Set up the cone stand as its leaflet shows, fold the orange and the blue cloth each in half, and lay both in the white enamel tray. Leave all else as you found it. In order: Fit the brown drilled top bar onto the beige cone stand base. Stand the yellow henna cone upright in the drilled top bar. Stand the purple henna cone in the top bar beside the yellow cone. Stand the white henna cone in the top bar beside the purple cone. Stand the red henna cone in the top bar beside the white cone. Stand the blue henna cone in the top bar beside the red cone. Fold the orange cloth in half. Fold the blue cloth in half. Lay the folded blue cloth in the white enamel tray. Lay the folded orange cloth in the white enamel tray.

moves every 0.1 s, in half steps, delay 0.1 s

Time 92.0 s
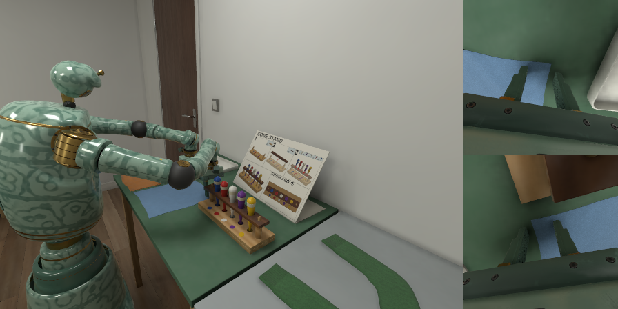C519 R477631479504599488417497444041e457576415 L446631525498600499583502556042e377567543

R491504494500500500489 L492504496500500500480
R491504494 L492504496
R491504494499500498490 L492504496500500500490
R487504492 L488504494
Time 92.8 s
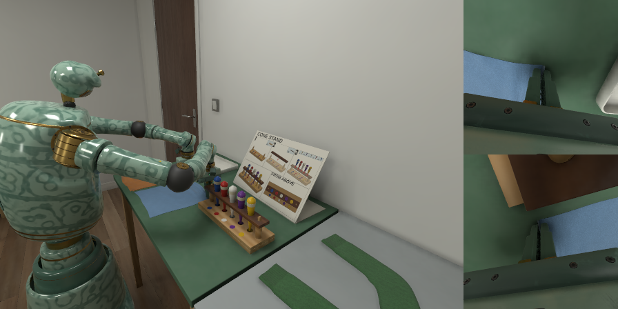C519 R474632477505599489417498444003e457576412 L442631522499600499583501556004e375568546

hold
L496506498498500501490
hold
hold
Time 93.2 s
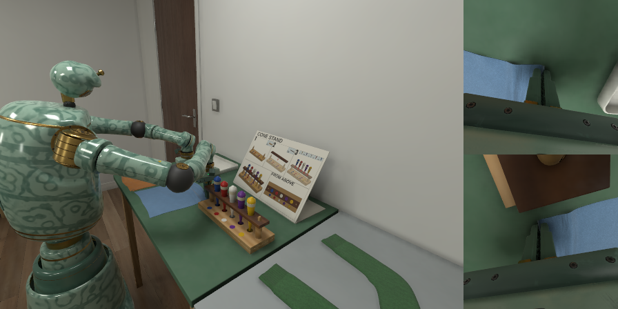C519 R473632476505599489417498444003e457576411 L442631522499600499583502556003e375568546

R484488487498500504500 L482490488498500504500
R467470477496500508500 L464472476497500507500
R453448467494500509500 L451448468494500509500
R442436462494500512500 L442436462494500512500e488452525
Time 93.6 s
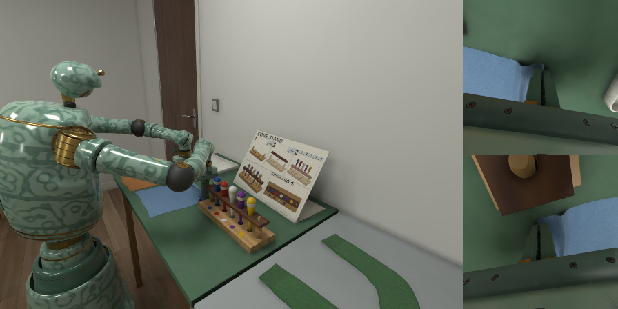C519 R469628473501599487418494444003e458574409 L437627519496600497583505556003e374567548

R439430457495500513500 L438432460492500513500
R437430454493500515500 L435432458492500513500
R433438452491500516500 L431440455491500516500
R430452451492500517500 L427452453490500517500
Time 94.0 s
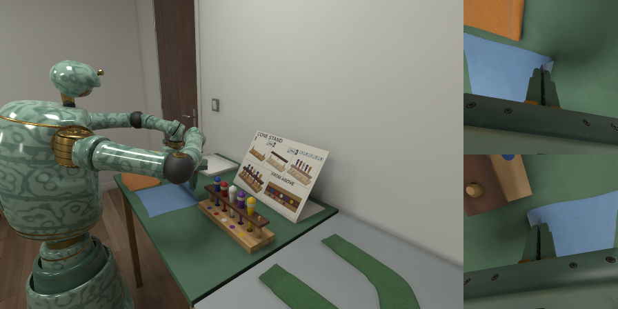C519 R456614465493598484418485444003e459564402 L425613510489599492582514556003e371557554

R426482449492502520500 L426482452488500518500
R426510449491502523500 L427510451488500521500
R431534453491502523500 L431536453488500521500
R438548455493502522500 L436548457488500518500
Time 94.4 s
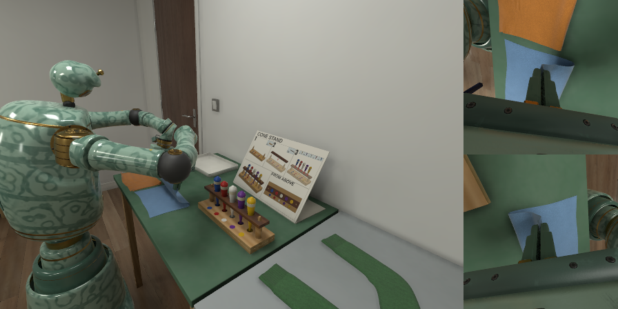C519 R441612455479595479421471446003e459560395 L409612500476596484579529554003e369553557

R443550459495502521500e486540469 L442550462489500515500
R449546465495502518500 L450546466490500514500
R457542469495502513500 L456540472494500512500
R465538473494500509500 L463536474494500509500
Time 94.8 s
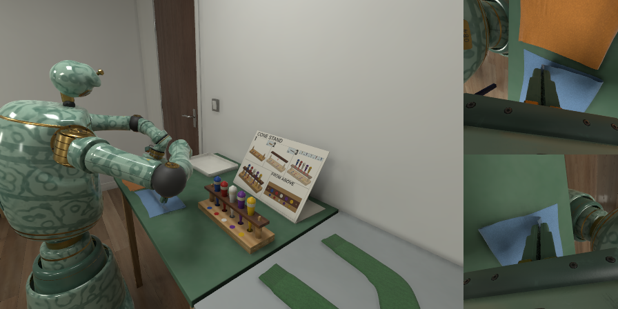C519 R429622447466591476425458449003e456567388 L398622492466591477575541551003e368562557

R471532479496500508500 L469532480495500506500
R475524481496500505511 L474526484496500505511
R480510485 L479512488
R485498489498500501515 L483498490498500501526
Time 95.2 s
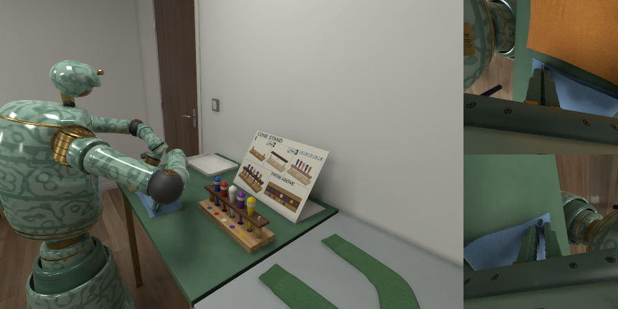C519 R423629442461588473427453450014e454571386 L392628488462589474573546550013e367568557

R487492492 L487492492
R488492494 L491494494
L494496495
R496498498
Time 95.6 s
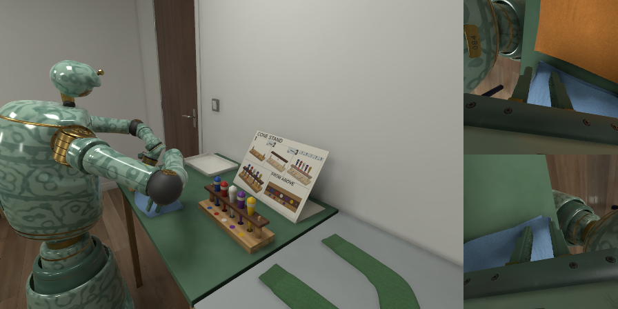C519 R421627441461588473427453450028e454571385 L389627486462588473573547550029e367568557

hold
hold
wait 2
R487486492 L487484492
R477470484 L477468484
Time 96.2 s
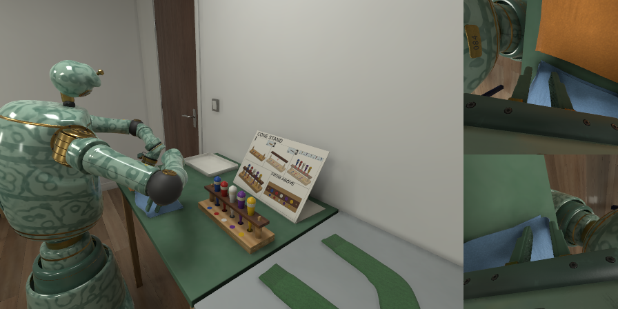C519 R421627440461588473427453450028e454571384 L389627486462588473573547550029e367568557

R484448487502500499500 L482448488502500499500
R504434495503500498507 L502436496503500498506
R544444501509500489500 L545444498509500489500
R579466502514500478509 L583464497515500480506
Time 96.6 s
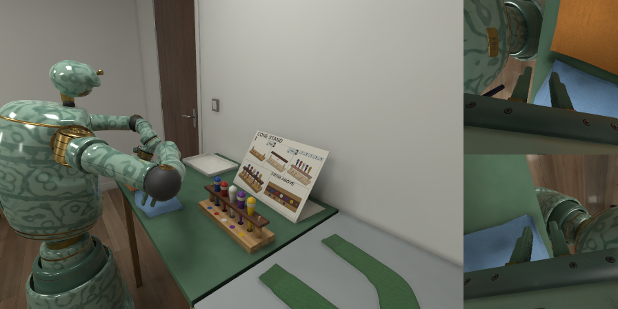C519 R418617438462589474427454450032e454565382 L387617484463589474574545550035e368561558

R599486500520500472500 L600484494520500472500e537474455
R604496499520500469506 L605498494520500469507
R604500499520500469500 L605502494520500469500
R599500500520500469503 L603502495520498469500
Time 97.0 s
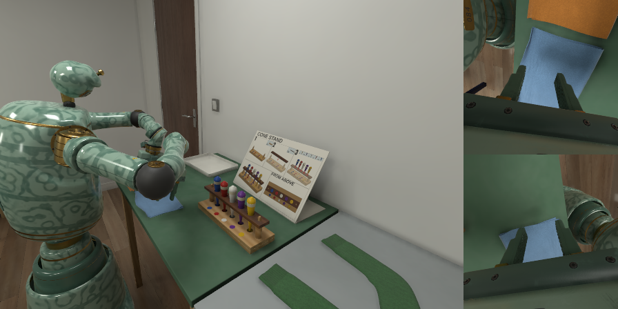C519 R437613439479597486420475445047e451561374 L406613483479597486580525555048e375554549

R579502499516498474500 L581502495516498474500
R555502499510498483500 L555500496511500480500
R527500501506500491500 L529500500506500488500
L510500500502500496503
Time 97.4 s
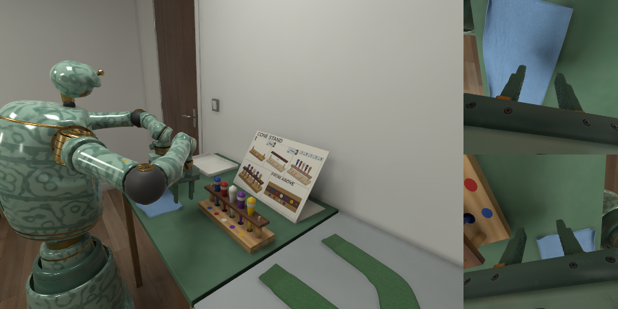C519 R454614438496600497418495443050e448560368 L424613482496600498582504557048e380552539

hold
hold
hold
hold
B501504500
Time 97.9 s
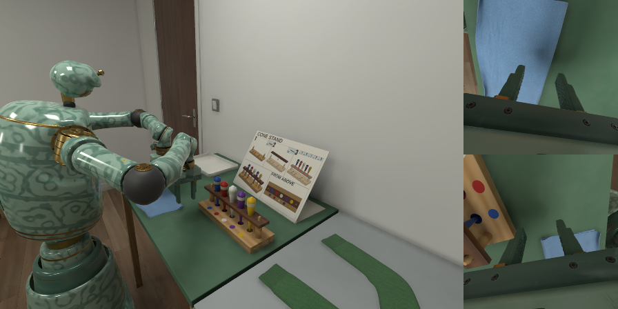C519 R456614438497600498418497443050e448560367 L425613482498600499582502557051e381552538

B505516499
B510531499
B514542498
B514545498
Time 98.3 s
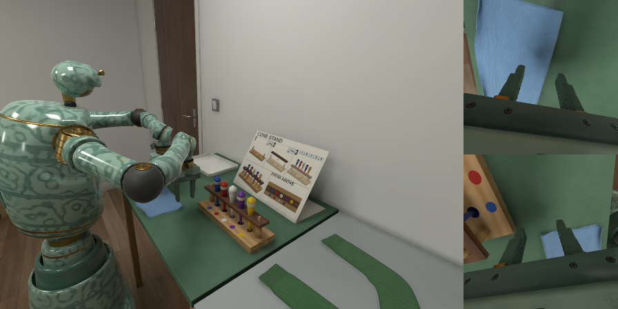C519 R453614444497600499418497443050e445560373 L423613487498600499582502557051e379552545

B512540498
B509528499
hold
hold
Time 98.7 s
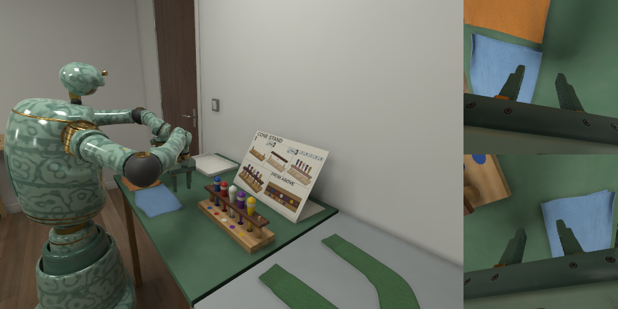C519 R447613461498600498417497444050e439560389 L417613504498600498583502556051e373552561

hold
hold
hold
hold
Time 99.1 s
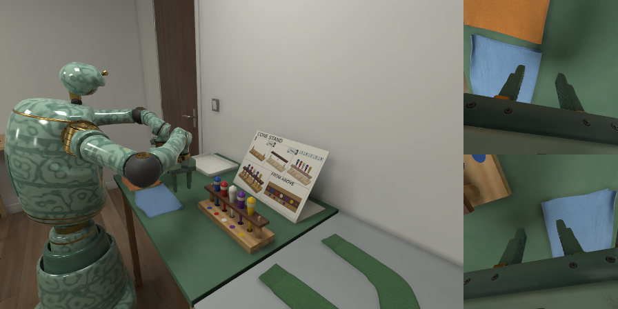C519 R447614460497600499417497444050e439560389 L417613504498600499583502556051e373552561

hold
hold
hold
R498516497500500500496 L498516497500500500495
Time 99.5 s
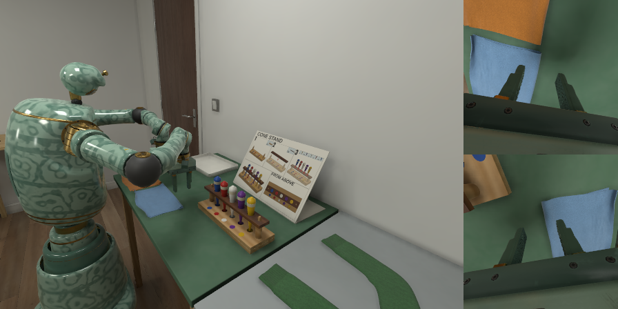C519 R447614460497600498417497444050e439560390 L417613504498600499583502556051e373552561

R495534493500502500488 L498532494500502500487
R493550490 L498550489
R493558490 L496558491
R494554492 L497554492
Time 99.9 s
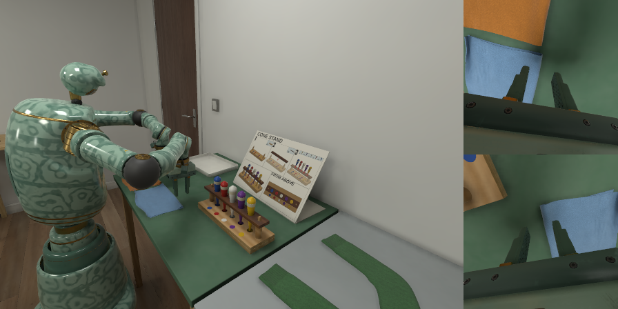C519 R447620459497600498417497444038e438562389 L417619503498600499583503556038e374556560

R495542493 L498542494
R498534497 L498532497
R499528498502502499489 L497526499499502498489
R496514498 L496516498
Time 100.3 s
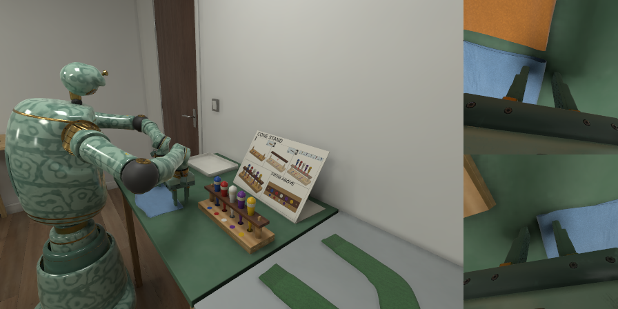C519 R446630458497600498417497444038e437565388 L417629502498600499583503556038e374563558

R492504496499500498491 L492506496500500500491
R491504494 L491504494
R491504494500500500492 L492504496500500500491
R488504494 L488504494
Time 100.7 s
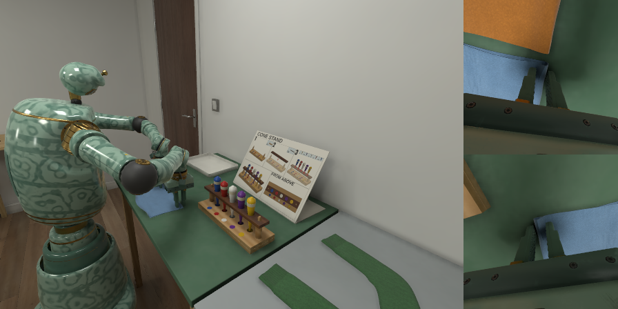C519 R445632457498600498417498445018e437565387 L416631501498600499583502555017e373564558

R488504494500500500495 L487504492500500500495
R487504492501500502495 L486504490498500501495
R489504491 L490508492
R492504491 L490508492499500503500
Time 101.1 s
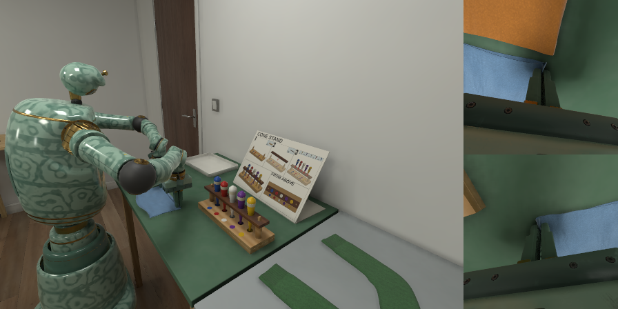C519 R443632456498600499417498445004e436564386 L414630501499600499583502555003e373563559

R493504493498500501500
hold
hold
hold
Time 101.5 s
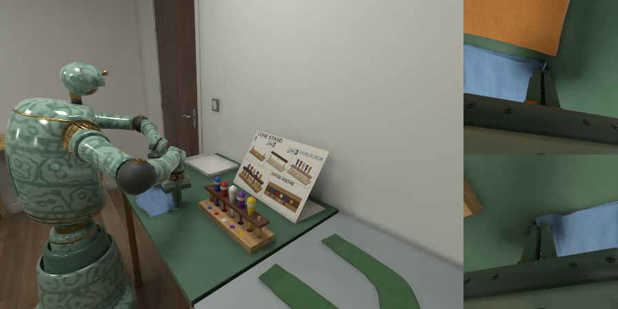C519 R442631456498600499417498445004e435564385 L413631500499600499583502555003e373563559

R501482497 L498484497
R506456501 L501458502
R512422506 L510424508
R512402511 L513404513
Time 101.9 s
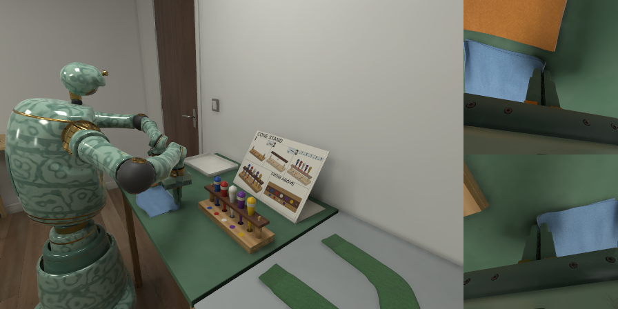C519 R443625456498600499417497445003e435563385 L414625500498600499584503555003e374561559

R513394513 L515396514
R516396516 L515396519
R518404534501498497500 L517404532503498498500
R520414554502498496500 L516416552504498495500
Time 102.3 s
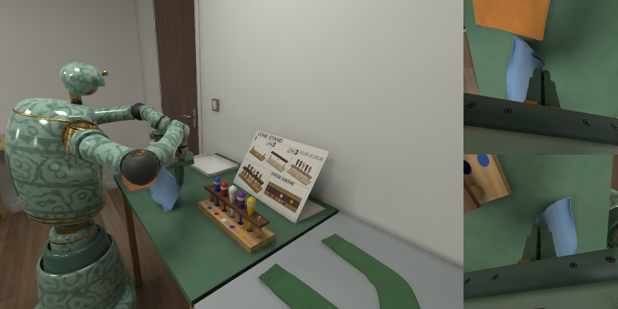C519 R447604460498600499417498445003e438558388 L417603504498600498583503555003e373547560

R521440580504496495500 L516442576505496494500
R521464597506496491500 L516466594507496493500
R520480607508496490500 L514482602507496493500
R519486608508496490500 L513486603508496490500e465506555
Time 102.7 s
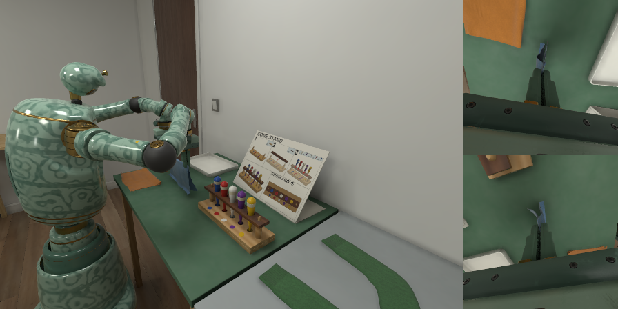C519 R451592477503600502418504443003e447556403 L421592521503600502582496557003e368538568

R517488610508496490500 L511488601508496490500
R520488610508494490500 L513490603508494490500
R520488610509494489500 L513488603509494492500
R519488608509496489500 L511488601509494492500
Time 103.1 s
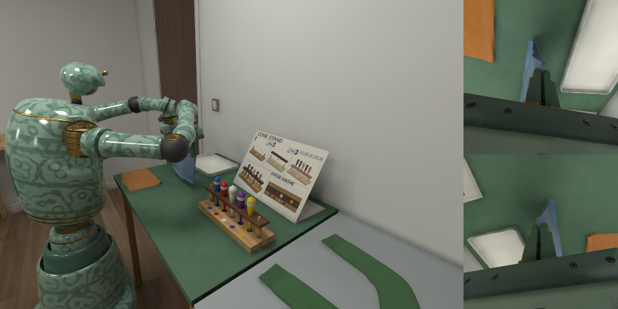C519 R456590500509599507421512440003e452556424 L424589543510599507579487560003e361539579

R517488610509496489500 L511488601508496490500
R519488608509496489500 L511488601508496490500
R519490608509496489500 L511488601508494490500
R518490604508494490500 L512488596508494490500
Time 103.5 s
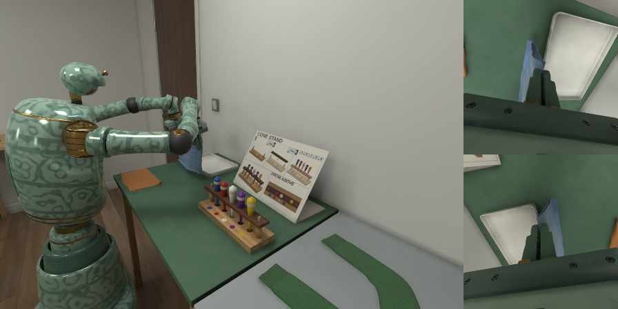C519 R460587523516598513424521439003e451557445 L427587565516598513576479562003e353541587

R513492583506496491500 L509490576507496493500
R510494556505498494500 L505492553507498495500
R505496528 L503494525
hold
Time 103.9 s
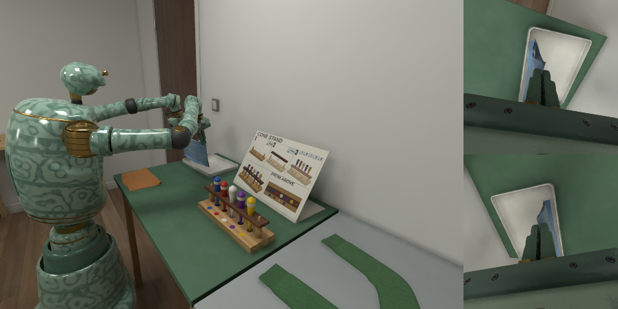C519 R463586539520597517427526437003e447557461 L428585579521596518573473562003e349543591

hold
R500500500502500499500
hold
hold
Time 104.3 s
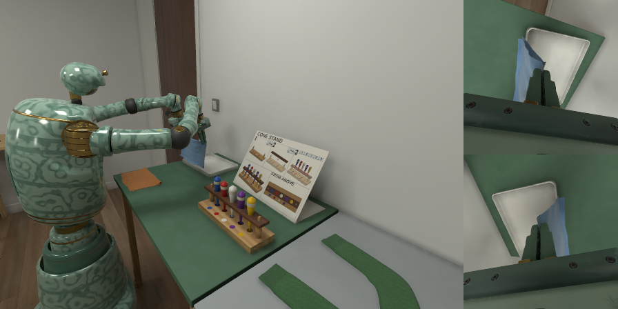C519 R463586539521596518427527438003e447557462 L429585580521596518573473562003e349543591

hold
hold
hold
R501498497
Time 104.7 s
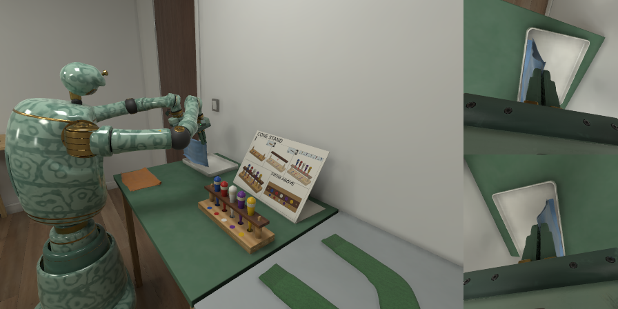C519 R463586539521596518427527438003e447557461 L429585580521596518573473562003e349543591

hold
hold
hold
hold
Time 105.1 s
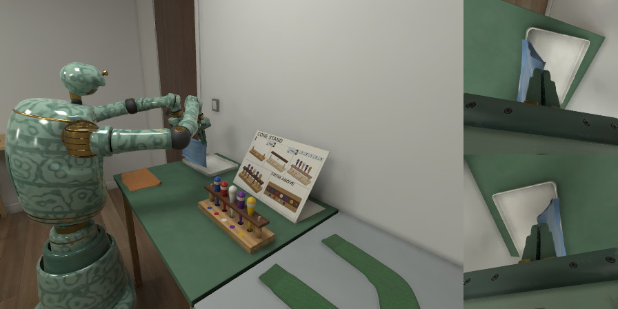C519 R463586539521596518427527438003e447557461 L429585579521596518573473562003e349543591

hold
hold
hold
hold
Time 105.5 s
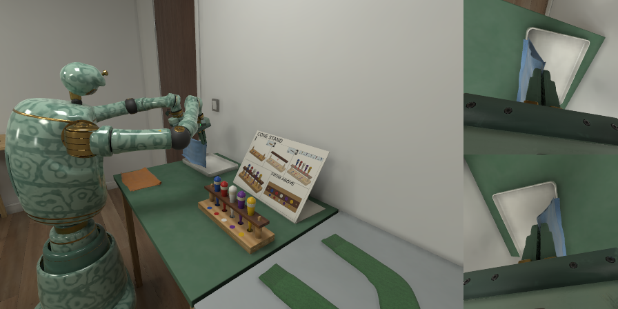C519 R463586539521596518427527438003e447557461 L429585579521596518573473562003e349543591

hold
hold
hold
hold
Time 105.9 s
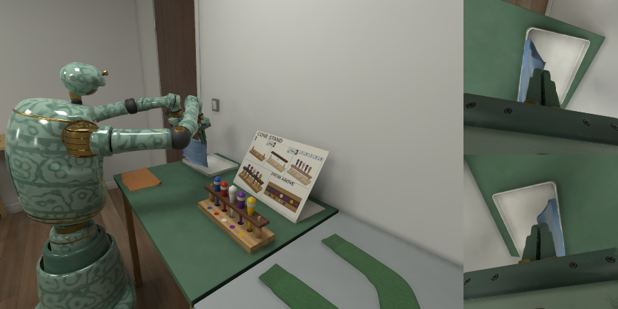C519 R463586539521596518427527438003e447557461 L429585579521596518573473562003e349543591

hold
hold
hold
hold
